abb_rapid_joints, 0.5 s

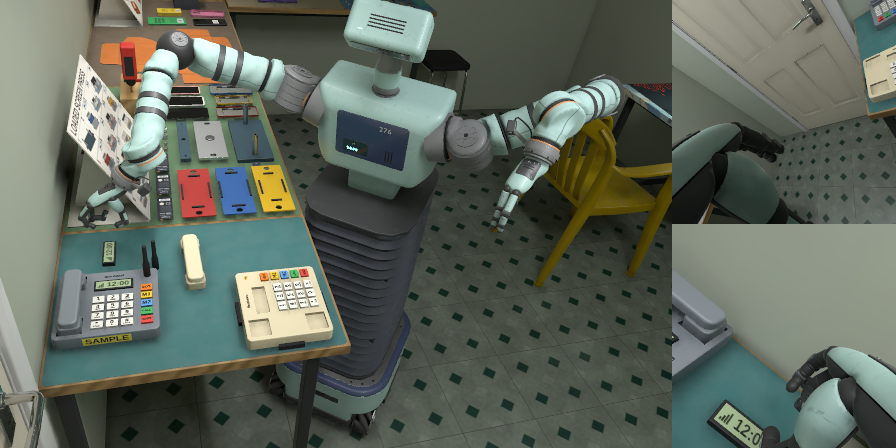R joints 112 84 -123 97 -132 61 -90, 573 -452 77, 13 9 -99, 59 -81 0, 24, tips 13 14 91, 13 65 92, 5 37 62. L joints 62 134 -31 123 144 -68 31, 377 358 314, 0 0 -100, -98 19 0, 81, tips 13 10 103, 18 -89 104, 3 -90 105. Torso joints 208. Base. Camera 1342 327 933, -75 -24 -61, -38 92 11
T_ROB_R: MoveAbsJ [112.2,83.7,-123.0,96.9,-132.2,61.4,-90.0], vmax, fine, tool0;
T_ROB_R: g_MoveTo 24.5;
T_ROB_R: Set_thumb [13.2,13.7,90.7];
T_ROB_R: Set_index [13.3,64.7,91.6];
T_ROB_R: Set_middle [5.1,36.8,62.1];
T_ROB_L: MoveAbsJ [61.8,133.9,-31.2,122.7,143.8,-68.3,31.5], vmax, fine, tool0;
T_ROB_L: g_MoveTo 80.6;
T_ROB_L: Set_thumb [12.7,10.3,103.3];
T_ROB_L: Set_index [17.8,-89.0,104.3];
T_ROB_L: Set_middle [3.4,-89.5,105.2];
Set_torso [207.6];
Set_base [0.0,0.0,0.0];

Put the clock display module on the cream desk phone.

T_ROB_R: MoveAbsJ [110.8,84.0,-122.6,96.6,-132.1,58.6,-89.9], vmax, fine, tool0;
T_ROB_R: g_MoveTo 24.8;
T_ROB_R: Set_thumb [12.8,14.0,90.5];
T_ROB_R: Set_index [13.1,64.3,91.2];
T_ROB_R: Set_middle [5.1,36.8,62.2];
Set_base [0.2,0.1,0.0];
